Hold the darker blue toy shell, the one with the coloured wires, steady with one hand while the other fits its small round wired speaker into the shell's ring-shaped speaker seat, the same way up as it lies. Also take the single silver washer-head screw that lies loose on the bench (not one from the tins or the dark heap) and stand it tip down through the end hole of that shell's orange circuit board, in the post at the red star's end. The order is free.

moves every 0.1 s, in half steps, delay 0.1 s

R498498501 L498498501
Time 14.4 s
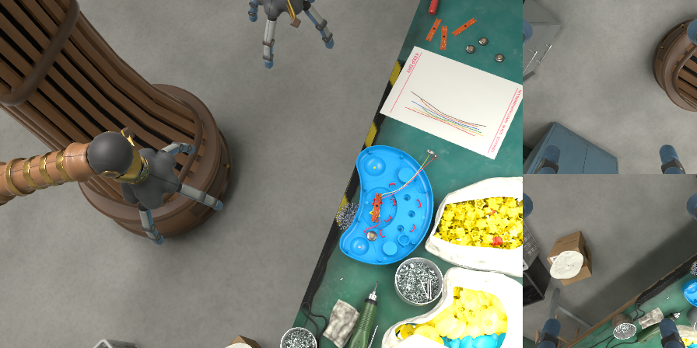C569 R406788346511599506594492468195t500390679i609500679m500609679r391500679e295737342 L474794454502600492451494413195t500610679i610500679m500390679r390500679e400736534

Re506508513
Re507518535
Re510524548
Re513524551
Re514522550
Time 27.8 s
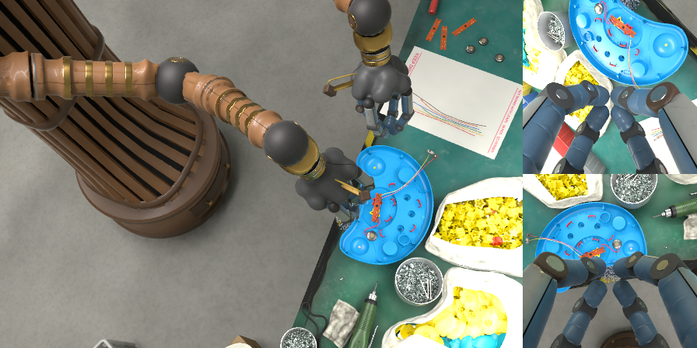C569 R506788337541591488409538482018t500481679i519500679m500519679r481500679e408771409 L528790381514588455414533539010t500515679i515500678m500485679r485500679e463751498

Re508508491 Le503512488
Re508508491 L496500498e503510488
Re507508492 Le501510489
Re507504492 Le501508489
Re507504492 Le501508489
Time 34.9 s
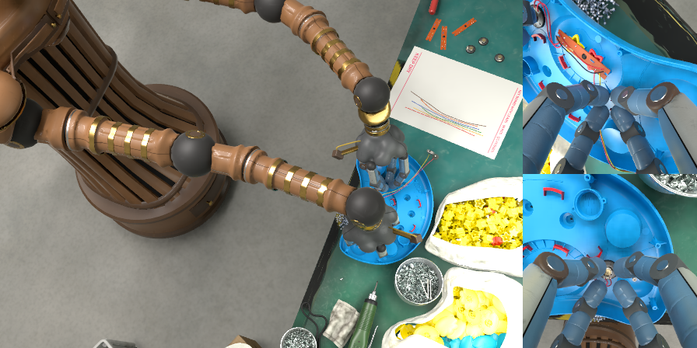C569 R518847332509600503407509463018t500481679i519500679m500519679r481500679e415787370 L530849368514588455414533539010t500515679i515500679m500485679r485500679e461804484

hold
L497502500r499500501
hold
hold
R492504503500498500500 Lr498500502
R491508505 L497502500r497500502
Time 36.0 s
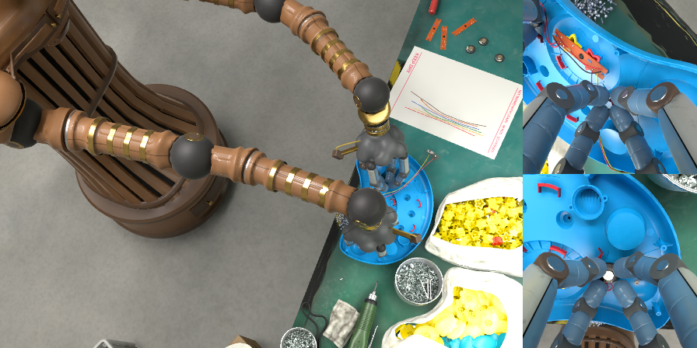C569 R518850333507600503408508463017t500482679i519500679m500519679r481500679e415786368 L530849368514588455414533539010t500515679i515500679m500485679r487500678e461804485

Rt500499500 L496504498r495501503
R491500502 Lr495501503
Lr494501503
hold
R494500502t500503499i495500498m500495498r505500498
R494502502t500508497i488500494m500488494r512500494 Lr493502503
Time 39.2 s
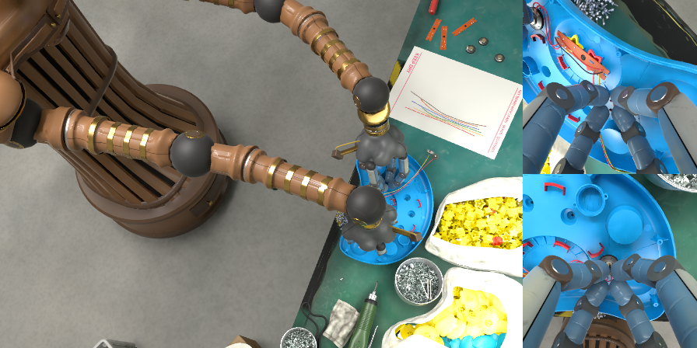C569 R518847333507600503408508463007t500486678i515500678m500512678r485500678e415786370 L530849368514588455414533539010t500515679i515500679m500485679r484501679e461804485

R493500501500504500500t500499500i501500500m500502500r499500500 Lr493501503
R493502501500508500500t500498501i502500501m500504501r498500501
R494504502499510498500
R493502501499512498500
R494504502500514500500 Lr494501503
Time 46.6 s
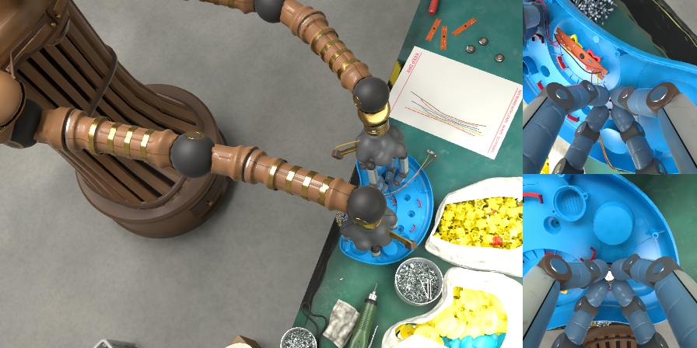C569 R517851333505600501402506479012t500484678i515500678m500516678r484500678e415787370 L530849368514588455414533539010t500515679i515500679m500485679r485500679e461804484

hold
L499502498
Rr503500499
L499504498r494499502
hold
R491496502 L499502498
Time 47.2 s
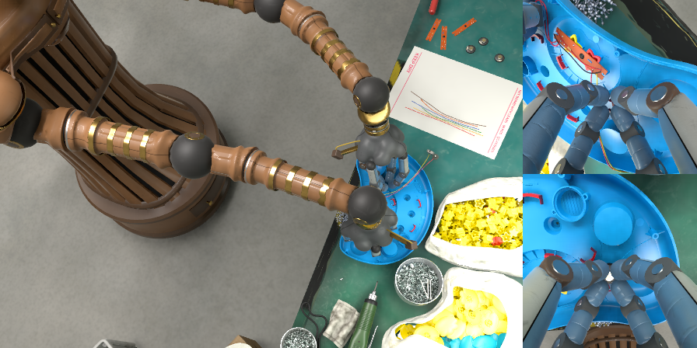C569 R517851333505600501402506479010t500485679i515500679m500515678r484501679e415787369 L530849368514588455414533539010t500515679i515500679m500485679r485500679e461804485

R491492502
R490486503 L499502498
R490480503
R491478505 Lr494498503
R492478503499502498500
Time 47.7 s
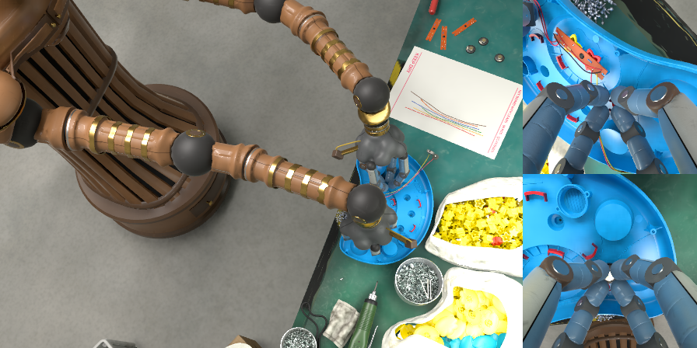C569 R517847333506600501402506479010t500485679i515500679m500515678r484501679e415787371 L530849368514588455414533539010t500515679i515500679m500485679r485500678e461804484

R501484504497504492500
R511490507496506488500
R516496508496510485500
R521500507496512482500 Lr494498504
R523500507496512482500
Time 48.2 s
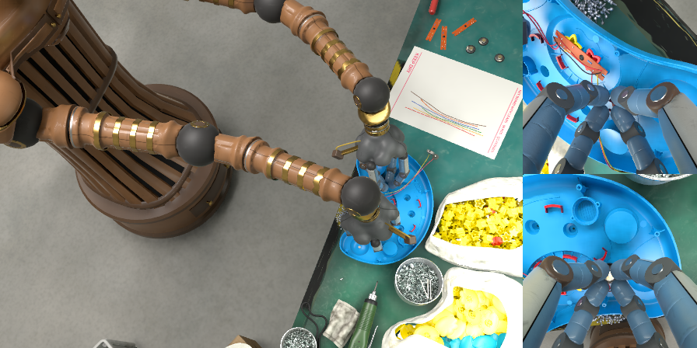C569 R521845334517598498402517487010t500485679i515500679m500515678r484501679e416795381 L530849368514588455414533539010t500515679i515500679m500485679r485500679e461804484

R523500507496512482500
R524500504495512481500 L498504497
R523502507496510482500
R518500506496508485500
R511500504497506490500
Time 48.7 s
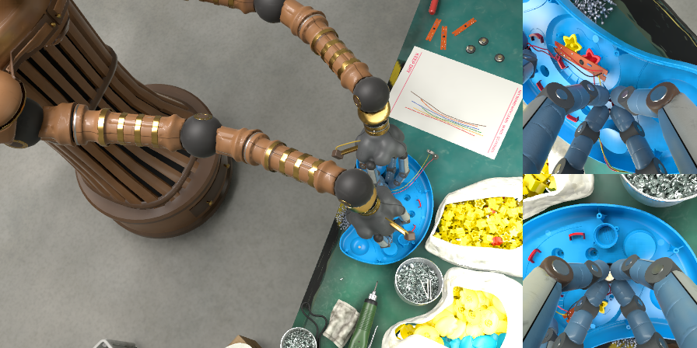C569 R529845336532595492405531495010t500485679i515500679m500515678r484501679e416802389 L530849368514588455414533538010t500515679i515500679m500485679r486500679e461804484

hold
R499498498
R499498498499500498500
hold
Lr493499503
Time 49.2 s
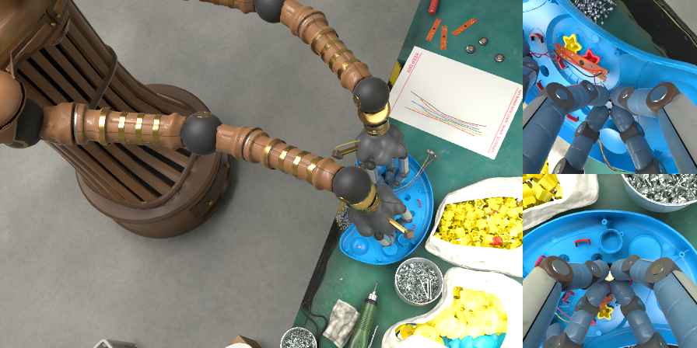C569 R530845336534594490406534497010t500485679i515500679m500515678r484501679e416803390 L530849368514588455414533538010t500515679i515500679m500485679r486500679e461804484

hold
hold
R499500498
R500500500
hold
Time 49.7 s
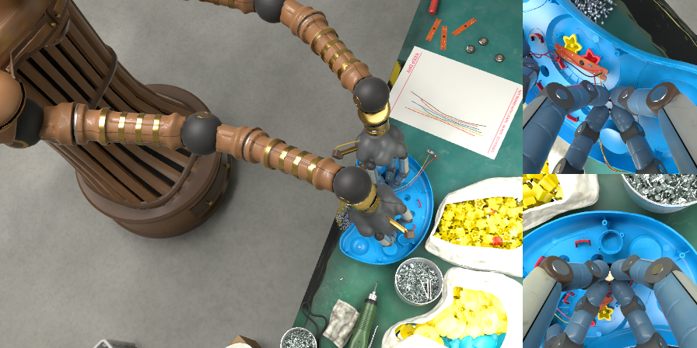C569 R530845336534594490406534496010t500485679i515500679m500515678r484501679e416803390 L530849368514588455414533538010t500515679i515500679m500485679r485500679e461804484

hold
hold
hold
hold
hold
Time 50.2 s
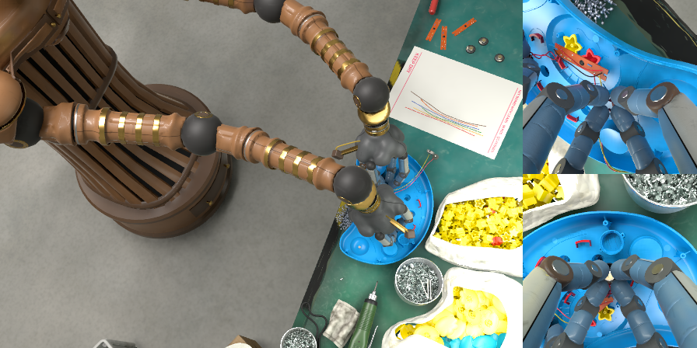C569 R530845336534594490406534496010t500485679i515500679m500515678r484501679e416803390 L530849368514588455414533538010t500515679i515500679m500485679r485500679e461804484

hold
R499498496
R504498492
R506498488
R509498485502500499500
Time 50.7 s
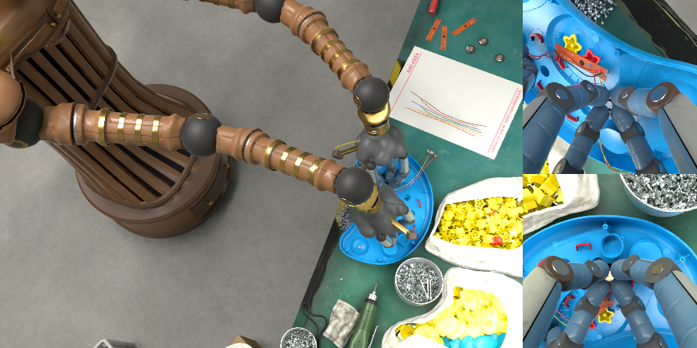C569 R531845335534594490406533496010t500485679i515500679m500515678r484501679e416802389 L530849368514588455414533538010t500515679i515500679m500485679r485500679e461804484

R510498484
R512498483
R512498483
R510500487
R505500491502500499500
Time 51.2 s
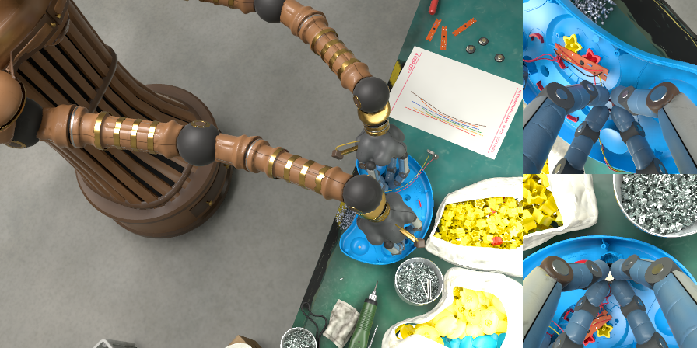C569 R536845331534594491406534497010t500485679i515500679m500515678r484501679e416793378 L530849368514588455414533538010t500515679i515500679m500485679r485500679e461804485

R502502493
R500502497
R497504500
hold
hold
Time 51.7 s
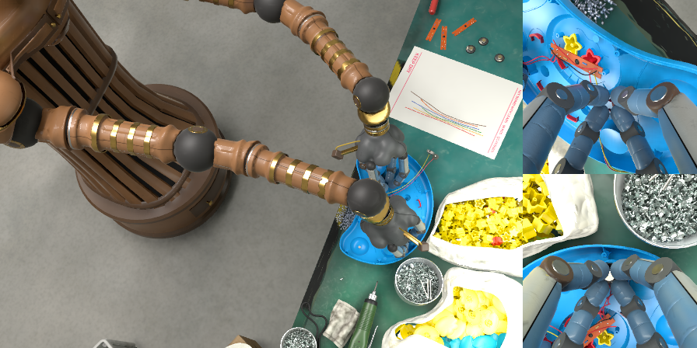C569 R537846330534594491406534497010t500485679i515500679m500515678r484501679e416790374 L530849368514588455414533538010t500515679i515500679m500485679r485500679e461804484

R493498501
hold
Lr493499503
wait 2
R491498502
hold
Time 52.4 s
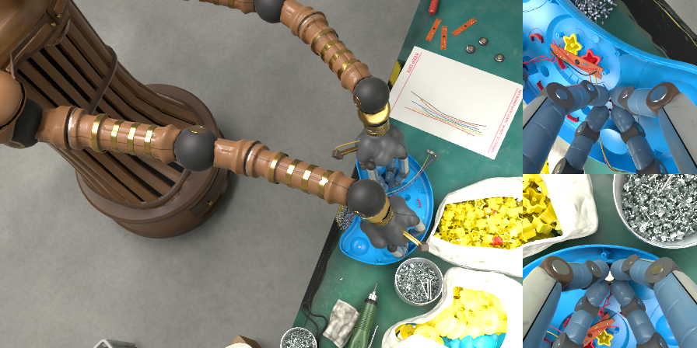C569 R537846330534594491406534497010t500485679i515500679m500515678r484501679e416792375 L530849368514588455414533539010t500515679i515500679m500485679r485500679e461804484

R493498501
Lr494499503
hold
hold
R494500502
hold
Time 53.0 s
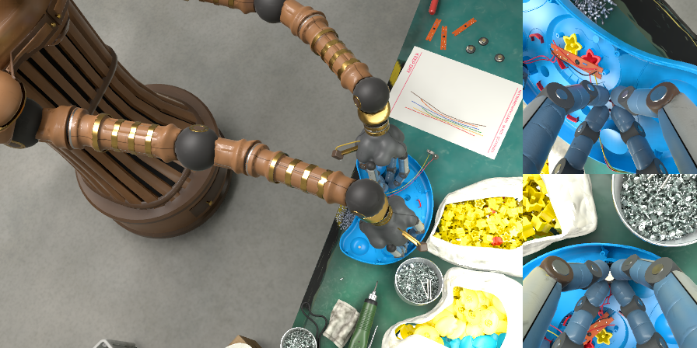C569 R536846330534594491406534497010t500485679i515500679m500515678r484501679e416792376 L530849368514588455414533539010t500515679i515500679m500485679r485500679e461804484

R496502501
R496500501
hold
hold
hold
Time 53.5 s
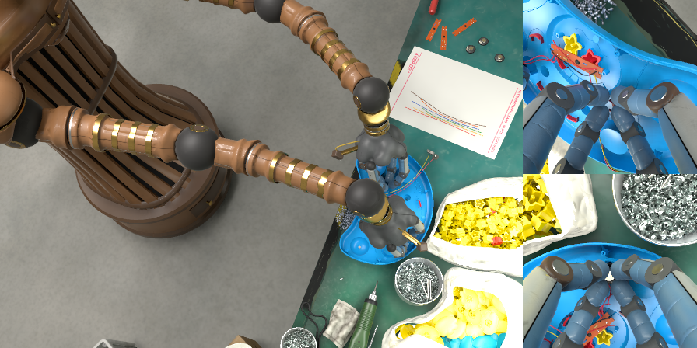C569 R536846330534594491406534497010t500485679i515500679m500515678r484501679e416792376 L530849368514588455414533539010t500515679i515500679m500485679r485500679e461804484

R496500501
R496502501 Lr494499504
hold
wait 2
R493500498 Lr494499503
hold
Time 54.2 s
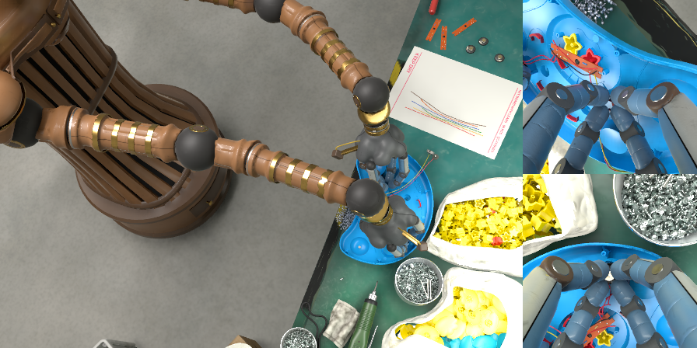C569 R536847330534594491406534497010t500485679i515500679m500515678r484501679e416792376 L530849368514588455414533538010t500515679i515500679m500485679r486500679e461804484

Rm500499500 L498502497
hold
L499504498
hold
hold
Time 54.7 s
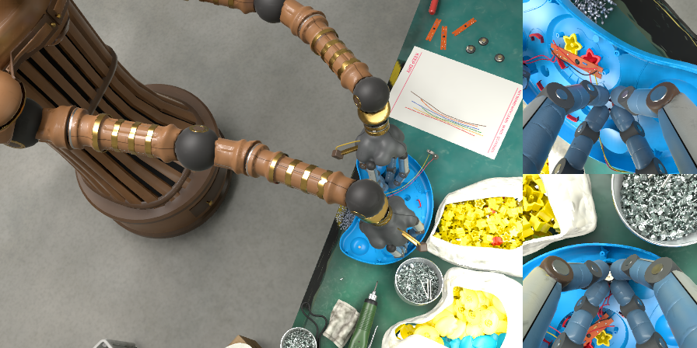C569 R536847330534594491406534497009t500485679i515500679m500514678r484500679e416792376 L530849368514588455414533539010t500515679i515500679m500485679r486500679e461804484

Ri499500499m500501500r501500499 L498502497
Rt500498500i501500500m500502500r499500500
Rt500497500i503500500m500503501r498500500
R493500501t500497500m500504501 Lr493499502
hold
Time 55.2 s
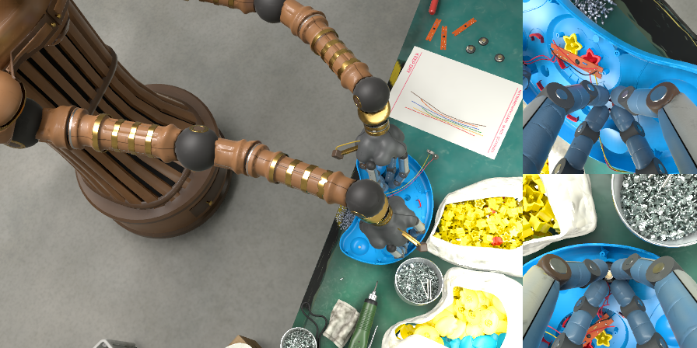C569 R536847330534594491406534497012t500483679i516500679m500515678r483500679e416792376 L530849368514588455414533539010t500515679i515500679m500485679r485500679e461804484

Rm500505501
R496500501 Lr494499503
Rm500504502 L497504500
hold
Rm501504502 L499502498r495499503
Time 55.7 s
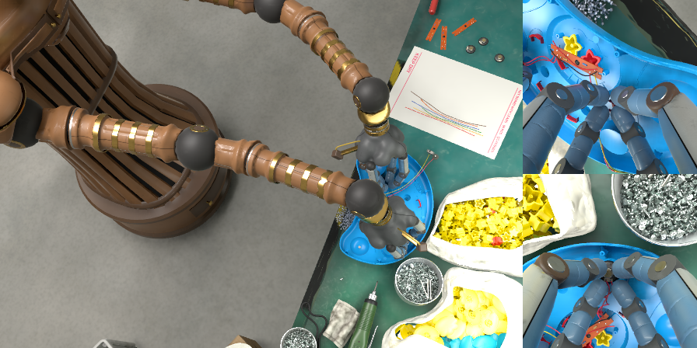C569 R536847330534594491406534497016t500482679i518500679m499517678r482500679e416793376 L530849368514588455414533539010t500515679i515500679m500485679r485500678e461804485

Rm501504502
R494498499
R494492499
R494486499 Lr494499504
R491478502m502503502
R486474508m501501501
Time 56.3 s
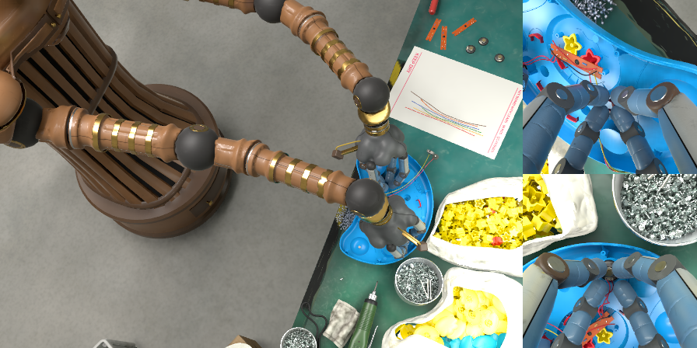C569 R536844330534594491406534497019t500482679i518500679m500521680r482500679e416792377 L530849368514588455414533539010t500515679i515500679m500485679r485500679e461804484

R477478519m500498499 Lr494499503
R467486523
R469492522
R477494519e501510527
R486496508e502496509
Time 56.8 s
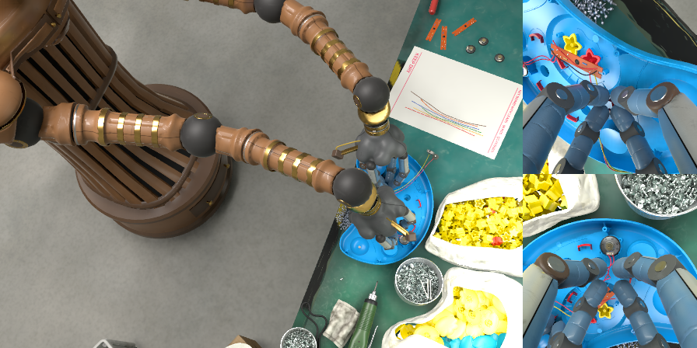C569 R530840335535593491406535497018t500482679i518500679m500519679r482500679e416800388 L530849368514588455414533539010t500515679i515500679m500485679r486500679e461804484

R494498502
Rm500499500 L498504497
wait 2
L498502497
Lr493500503
R499500498
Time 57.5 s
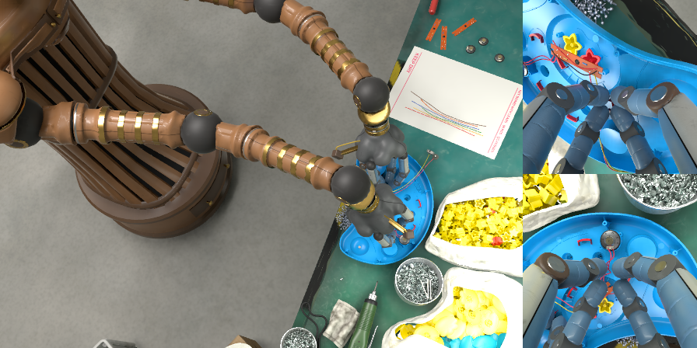C569 R529840335534594491406534497017t500482679i518500679m500518679r482500679e416801390 L530849368514588455414533539010t500515679i515500679m500485679r485500679e461804484

hold
R497498500
hold
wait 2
R506498495500500497500 Lr494499503
R515498490501502494500
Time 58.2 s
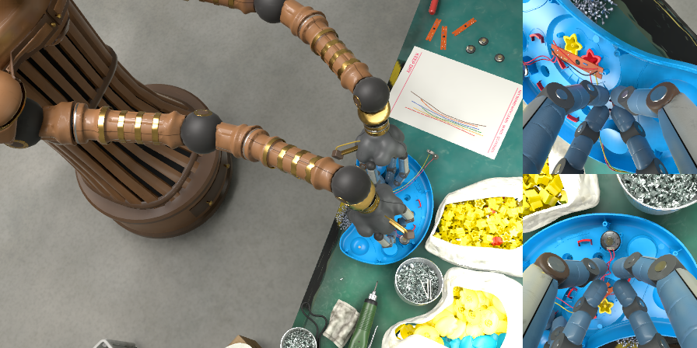C569 R529840335534594491406534497017t500482679i518500679m500518679r482500679e416800390 L530849368514588455414533539010t500515679i515500679m500485679r485500679e461804484

R520498487502502493500
R524498486503502490500
R526498484501502489500
R524500486503502490500
R520500487503502490500
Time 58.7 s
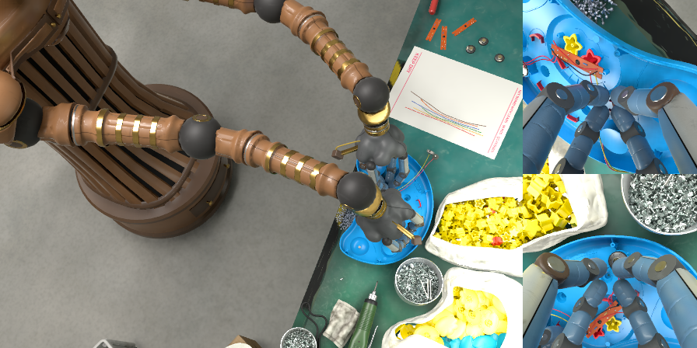C569 R537840332540591492409541499017t500482679i518500679m500518679r482500679e416796383 L530849368514588455414533539010t500515679i515500679m500485679r485500679e461804484

R515502490501500492500
R509508493501500494500
R507510492 Lr495499503
R502510496
R499508498
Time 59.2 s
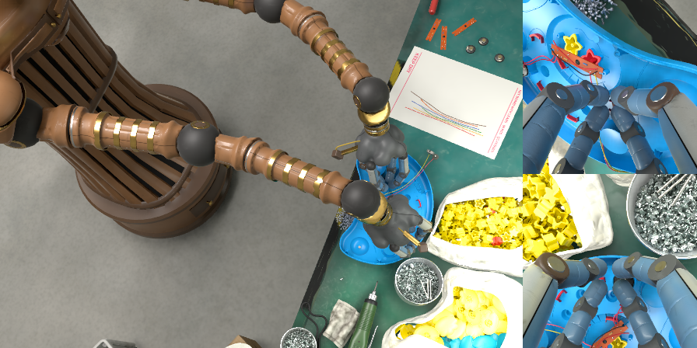C569 R542842329544589493410544500017t500482679i518500679m500518679r482500679e416794378 L530849368514588455414533539010t500515679i515500679m500485679r485500679e461804484

R497506500
R496504498
hold
R496500501
R496500501
